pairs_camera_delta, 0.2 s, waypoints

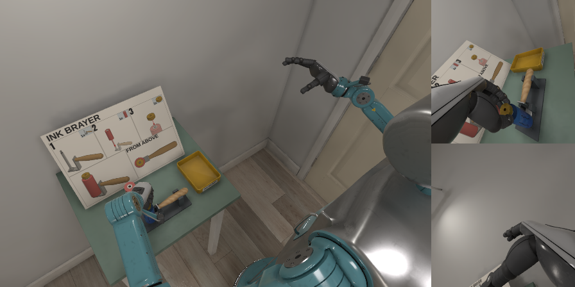R 247 -210 876, -94 21 -28, -31 -87 39, 96, tips 15 -12 123, 21 106 124, 4 106 125. L -220 198 907, -6 61 79, 1 79 -62, 19, tips 14 -30 124, 24 -64 125, 6 -64 125. Base. Camera 976, 6 -60 -80

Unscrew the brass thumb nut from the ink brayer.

R: position x=+0 y=+0 z=+0 | L: position x=+0 y=-1 z=+0 rotation rx=+2.2 ry=-16.7 rz=-21.7 grip=-14 thumb thumb_x=+3 thumb_y=-8 thumb_z=-2 index index_x=-1 index_y=+5 index_z=-2 middle middle_x=+0 middle_y=+4 middle_z=-1 | base forward=+0 left=+0 turn_left=+0.0
